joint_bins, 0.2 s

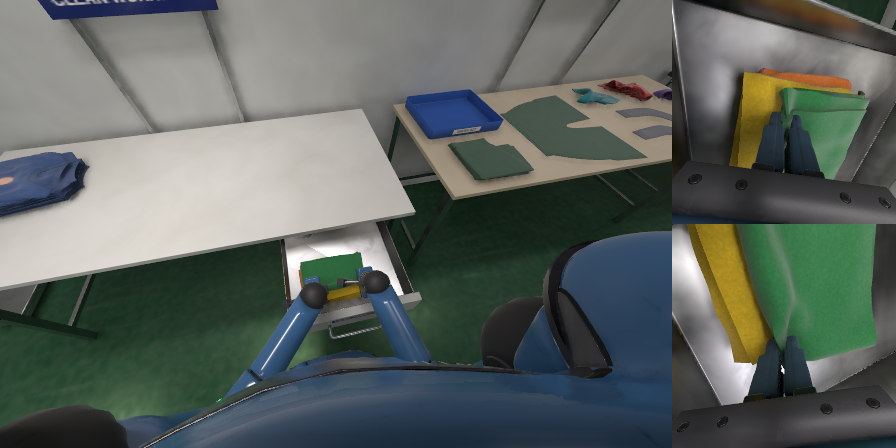R joints -10 -19 110 -4 -67 100, 405 -175 754, 41 0 -91, 91 0 41, 9. L joints -42 -6 98 -16 -75 -46, 407 0 754, 41 0 -91, 91 0 41, 9. Torso joints 681. Base. Head -12 55. Camera 101 -15 1596, 56 -12 -82, -21 -98 0

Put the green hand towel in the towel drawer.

127 127 130 128 127 129 65 127 127 131 128 127 129 65 128 128 128 128 128 128
